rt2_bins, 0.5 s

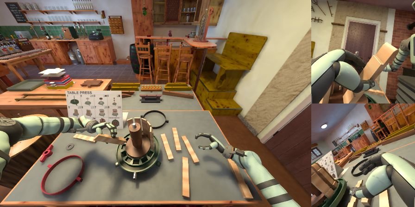R 424 -226 141, 1 99 -17, 100 -1 2, 43, tips 13 12 104, 20 67 105, 5 66 105. L 403 211 207, -72 -63 -31, -42 74 -52, 25, tips 13 -21 104, 20 -58 105, 6 -58 104. Base. Head 0 32. Camera 123 0 631, 79 0 -62, 0 -100 0

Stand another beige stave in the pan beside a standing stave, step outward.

0 128 128 128 128 128 128 119 128 128 128 128 128 128 128 128 128 171 132 124 143 184 176 223 128 128 128 128 128 128 128 128 128 128 128 128 128 128
